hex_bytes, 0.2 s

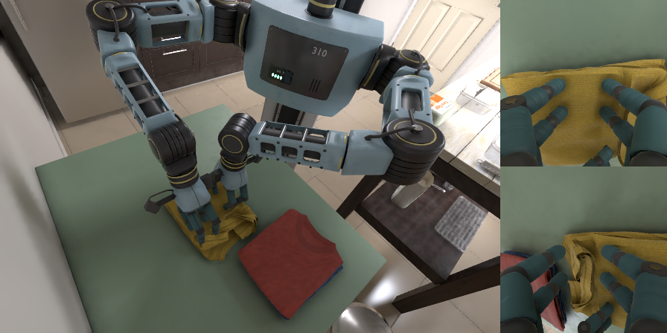R -34 540 258, 30 90 -32, -53 44 73, 38, tips 19 -27 131, 19 27 131, -19 27 131, -19 -27 131. L 17 561 367, -4 100 -2, 59 1 -81, 39, tips 19 27 131, 19 -28 131, -19 -27 130, -19 27 131. Base. Camera 596, 11 76 64, 99 -14 0

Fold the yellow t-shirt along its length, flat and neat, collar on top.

80180983982D82A808A7A8008008008008008008008008008008008007FE80184D8048237FEA6E800800800800800800800800800800800800800800800
